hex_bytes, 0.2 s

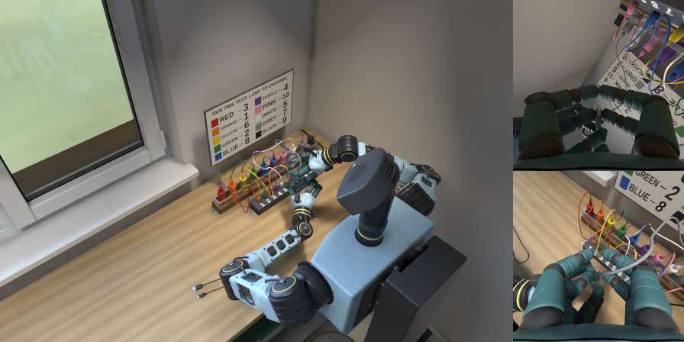R 124 1070 1080, -71 67 21, 16 -13 98, 10, tips 19 -13 131, 19 13 131, -19 13 131, -19 -13 131. L 161 1122 1098, 14 -20 97, -82 52 23, 0, tips 19 6 108, 19 -7 108, -19 -10 110, -19 11 109. Base. Camera 1294, -1 70 71, 100 2 0

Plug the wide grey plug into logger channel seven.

7FA8007F8800800800E078008008008008008008007F47FF800812801800800800800800800FFF800800800800800800800800800800800800800800800
